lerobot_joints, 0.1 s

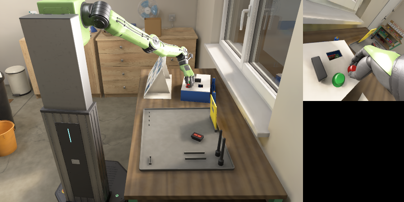R joints 36 40 24 -87 120, 365 -625 100, 3 -1 -100, -88 -48 -2, 19, tips 15 29 124, 23 61 125, 6 66 124, -10 43 56. Torso joints 840. Base. Camera -1144 -593 825, 86 13 -49, 14 -99 -2
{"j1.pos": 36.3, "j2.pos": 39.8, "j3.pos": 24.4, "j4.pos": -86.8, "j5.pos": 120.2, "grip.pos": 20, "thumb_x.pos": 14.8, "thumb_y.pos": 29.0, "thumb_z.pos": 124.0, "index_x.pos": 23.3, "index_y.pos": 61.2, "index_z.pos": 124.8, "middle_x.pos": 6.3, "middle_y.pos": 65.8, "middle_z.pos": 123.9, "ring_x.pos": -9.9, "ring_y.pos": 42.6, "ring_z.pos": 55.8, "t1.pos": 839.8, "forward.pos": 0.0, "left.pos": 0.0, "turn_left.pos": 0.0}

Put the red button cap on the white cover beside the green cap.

{"j1.pos": 36.5, "j2.pos": 39.7, "j3.pos": 23.8, "j4.pos": -86.3, "j5.pos": 120.1, "grip.pos": 19, "thumb_x.pos": 15.3, "thumb_y.pos": 28.4, "thumb_z.pos": 124.0, "index_x.pos": 23.3, "index_y.pos": 62.2, "index_z.pos": 125.2, "middle_x.pos": 6.3, "middle_y.pos": 65.8, "middle_z.pos": 123.9, "ring_x.pos": -9.8, "ring_y.pos": 41.8, "ring_z.pos": 56.4, "t1.pos": 839.7, "forward.pos": 0.0, "left.pos": 0.0, "turn_left.pos": 0.0}
